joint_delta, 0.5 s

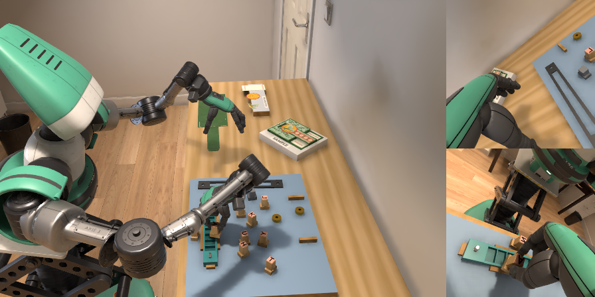R joints 103 31 -84 75 122 -111 -112, 496 -122 90, 0 1 -100, -96 28 0, 5, tips 16 33 125, 15 61 125, 6 45 63, -11 42 56, -22 41 51. L joints 71 44 -27 118 51 -108 40, 537 212 188, 0 0 -100, -100 0 0, 96, tips 15 12 123, 21 -106 124, 4 -106 125, -13 -107 122, -28 -104 102. Torso joints 153. Base. Camera 511 -934 899, 2 83 -56, 100 -4 -3

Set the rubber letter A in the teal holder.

R570464386525538500374495t501511497i502490497m500500500r500500500l500500500 L501500500500501499500500 B500500500
